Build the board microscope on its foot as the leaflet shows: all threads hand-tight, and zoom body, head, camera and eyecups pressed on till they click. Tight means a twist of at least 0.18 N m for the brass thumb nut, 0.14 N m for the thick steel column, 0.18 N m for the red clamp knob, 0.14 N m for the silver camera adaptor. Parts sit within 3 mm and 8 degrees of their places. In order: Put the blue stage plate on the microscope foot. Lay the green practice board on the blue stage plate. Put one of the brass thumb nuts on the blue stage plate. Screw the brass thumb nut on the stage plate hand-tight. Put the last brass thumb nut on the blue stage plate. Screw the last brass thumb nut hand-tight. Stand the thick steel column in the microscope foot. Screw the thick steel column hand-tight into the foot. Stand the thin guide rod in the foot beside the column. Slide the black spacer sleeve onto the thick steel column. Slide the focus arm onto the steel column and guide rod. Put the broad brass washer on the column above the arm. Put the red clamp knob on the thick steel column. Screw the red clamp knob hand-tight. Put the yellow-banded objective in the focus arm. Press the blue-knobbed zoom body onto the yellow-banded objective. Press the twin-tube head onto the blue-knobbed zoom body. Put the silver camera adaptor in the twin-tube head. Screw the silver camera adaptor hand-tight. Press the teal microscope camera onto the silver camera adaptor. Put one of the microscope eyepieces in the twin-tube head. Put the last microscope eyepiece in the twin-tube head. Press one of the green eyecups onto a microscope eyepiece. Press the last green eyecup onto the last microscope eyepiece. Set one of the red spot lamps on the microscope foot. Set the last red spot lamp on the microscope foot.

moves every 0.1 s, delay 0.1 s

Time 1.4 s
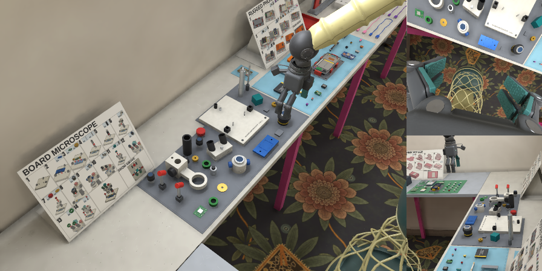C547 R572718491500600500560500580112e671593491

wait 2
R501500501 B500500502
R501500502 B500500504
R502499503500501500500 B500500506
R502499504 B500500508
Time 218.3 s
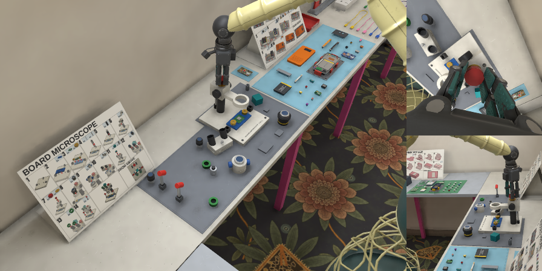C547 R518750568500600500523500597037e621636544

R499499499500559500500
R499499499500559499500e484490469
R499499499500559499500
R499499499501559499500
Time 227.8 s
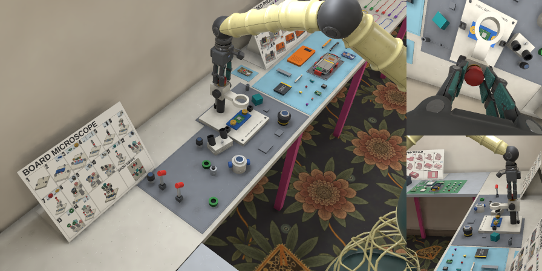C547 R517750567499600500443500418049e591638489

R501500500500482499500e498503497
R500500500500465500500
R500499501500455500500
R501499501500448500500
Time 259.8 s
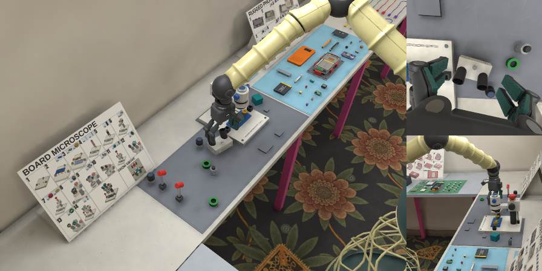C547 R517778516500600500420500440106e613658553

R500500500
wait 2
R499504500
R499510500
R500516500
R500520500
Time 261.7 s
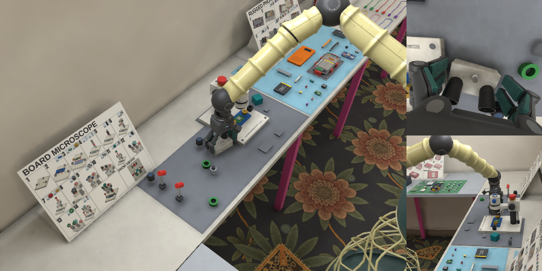C547 R516794517500600500420500440098e608666552

hold
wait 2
R500497499
R501491500501501500500
R502471504501509500500
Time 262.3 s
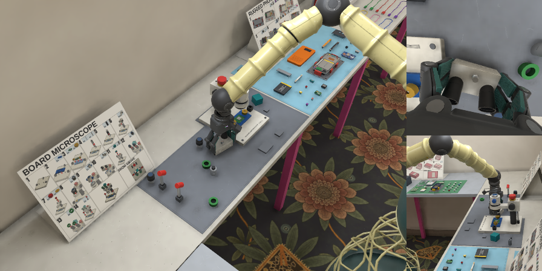C547 R517792517500600501420500440092e608665552

R504453508500519500500
R507444512500529501500e524467503
R509447515500536500500
R509450517500539499500
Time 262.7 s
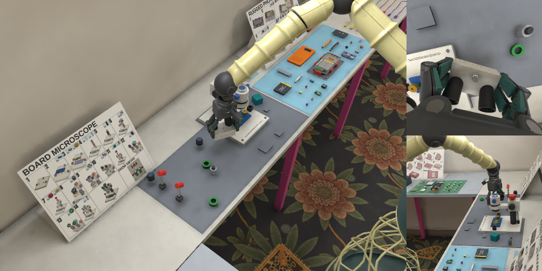C547 R519772522499600501403499477092e617652553

R509451516500539499500
R509450516500539500500e523467494
R510450516501540500500e523468493
R510455517501540499500
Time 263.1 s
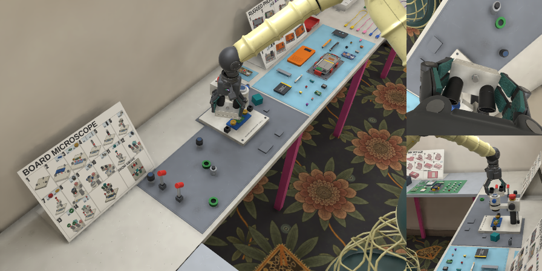C547 R523751529499600500407499536092e628637551

R509463517500539499500
R509472517500539500500
R510480517500539500500
R509487517500539500500e508483487
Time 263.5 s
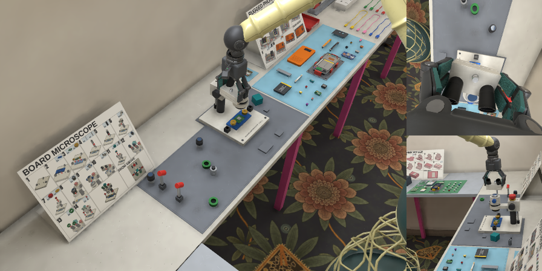C547 R528739537499600500442499582092e635627546

R508491516501539500500e505485487
R509494516501539499500
R510494516500539500500
R510495516500539500500
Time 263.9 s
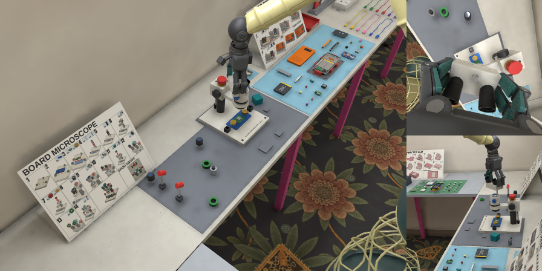C547 R531736544499600500498500600092e637620540

R509495516500538500500
R507497514501534500500
R506498511501529499500e497492486
R505500507501523499500
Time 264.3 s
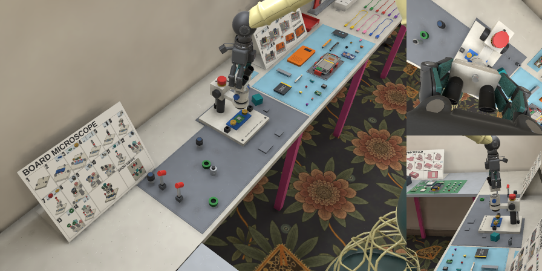C547 R535735551499600501548500587092e636616533

R503502506500518500500
R503507504500510500500
R503510503
R502509502
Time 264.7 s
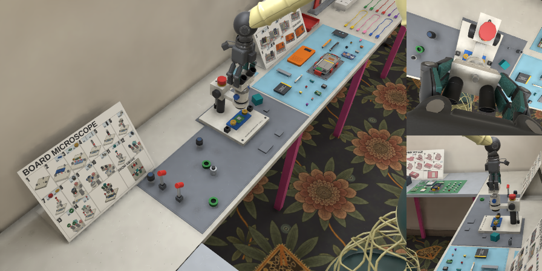C547 R536739553500600501563499578092e634615531

R500504501
R500501499
hold
hold
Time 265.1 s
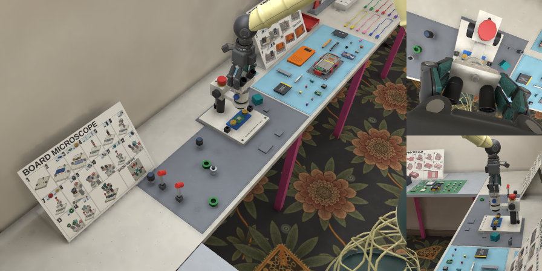C547 R536740553500600501562499578092e634616531

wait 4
R500499500
R500502500499500501500
R500504500
R501505500
R501504500
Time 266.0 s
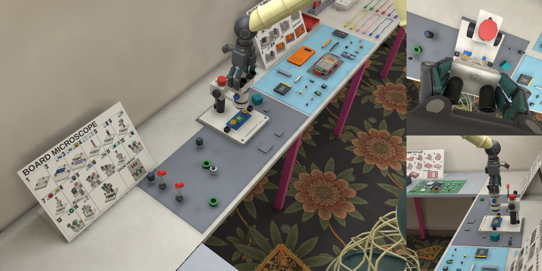C547 R536742553499600500562501578092e633617533

R500504499
R500504499
R500504500
R500505500
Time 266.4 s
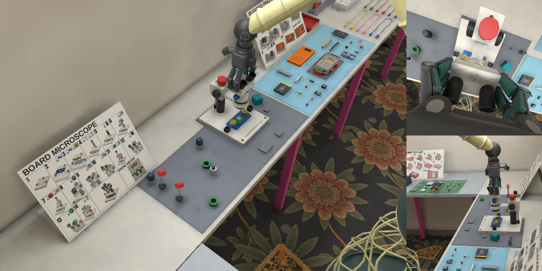C547 R536744553499600500562500578092e632618533

R500504500
R500504500
R500507500
R500509500
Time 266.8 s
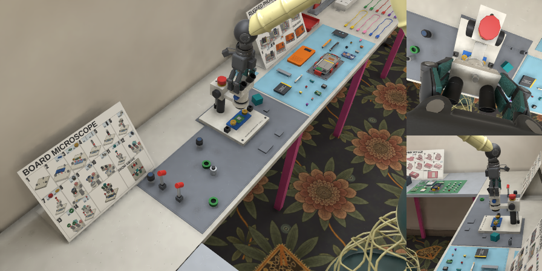C547 R536746553499600500562500578092e632618533

R499499500
hold
R500499500
hold
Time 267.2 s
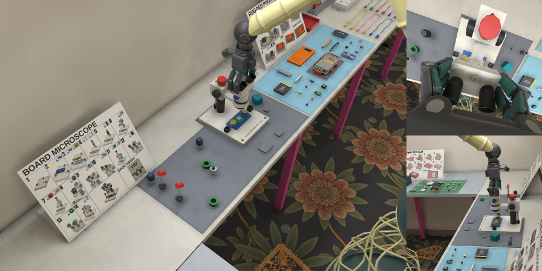C547 R536746553499600500562500578092e632618533

hold
hold
R500500500500500500514
R500500500500500500508
hold
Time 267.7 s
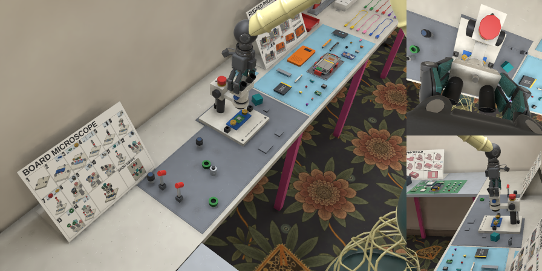C547 R536746553499600500562500578102e632618533

R500500500
R500497500
R500486499
R500475499
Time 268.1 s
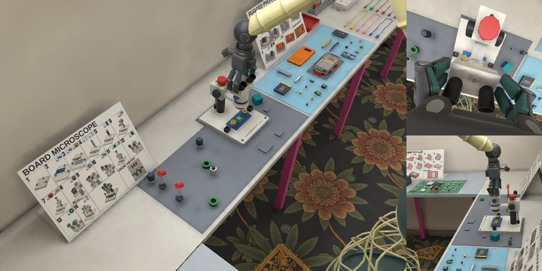C547 R536744553499600500562500578100e633617532

R500469499
R499471496500498500500
R493475482500490500500
R487480466500481499500e501496495
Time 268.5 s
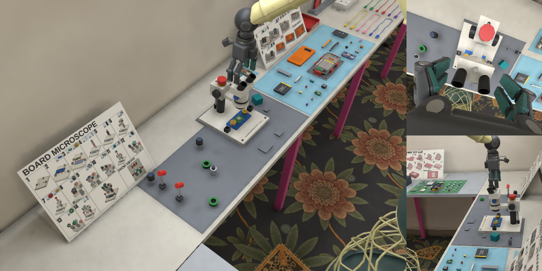C547 R535731550499600500557501582100e637613530

R482488454500473499500e494501496
R480497449500470500460e488504495
R480507448500469500460e483508494
R481515451500471500460e480511495
